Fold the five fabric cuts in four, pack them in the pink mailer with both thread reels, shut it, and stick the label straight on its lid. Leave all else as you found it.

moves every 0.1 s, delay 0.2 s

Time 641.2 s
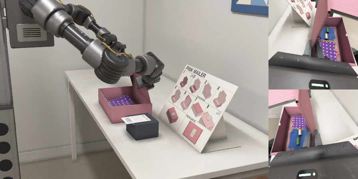C517 R514614651490551585591471528011e481566546 L497614707539551423408529473013e420538775

R495503498502501493500 L495502498502499493500
R495503498502500494500 L495503498502500493500
R495503499502500493500 L495503498502500493500
R496503499503500493500 L495503499502500493500
R496503499503500493500 L496503499502500493500
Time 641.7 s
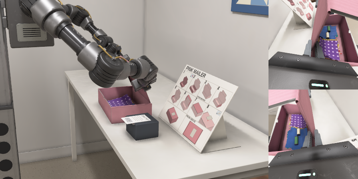C517 R512615650496548587587458527011e477568541 L494615707546549426413542474013e417540777

R496503499502500493500 L496503499502500493500
R496503498502501493500 L496503499502500493500
R496503499502501494500 L496503499502500493500
R496503499502501494500 L496503499502500493500
R496504499502500493500 L496504499502500493500
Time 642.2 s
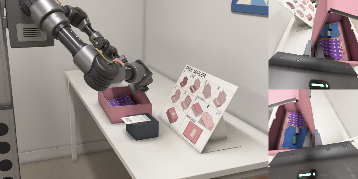C517 R510617650502546589582449525011e473570538 L493617706551546427418552476013e414542778

R496504499503500493500 L495504499502500493500
R496504499503500493500 L496504499502500493500
R497504499502500493500 L496504499501500494500
R497504499502500494500 L497504499501500494500
R498503499502500495500 L497503499501500495500
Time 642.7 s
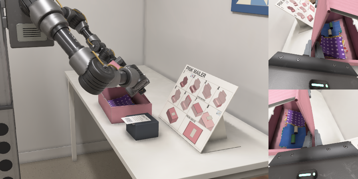C517 R508618649506542591575438523010e469573536 L491618705556542429425562478013e411545779

R498502500501500496500 L498502499501500496500
R499502500501501497500 L499502499
L499501500500500498500
L500501500
hold
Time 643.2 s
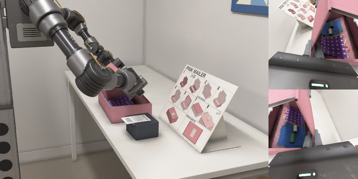C517 R507619649509540591571433522011e467574535 L490619705558540429428567479013e410547778

hold
hold
hold
R500500500500500500529 L500500500500499500527
hold
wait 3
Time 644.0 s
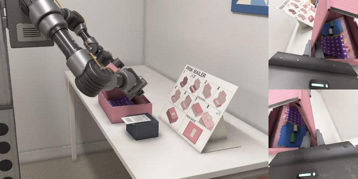C517 R507619649509540591571433522035e467574535 L490619705559540430429567478025e409547779

hold
hold
R500500499 L500499501
R500499496 L498498503
R499497492 L495496506
R498495488 L492495509
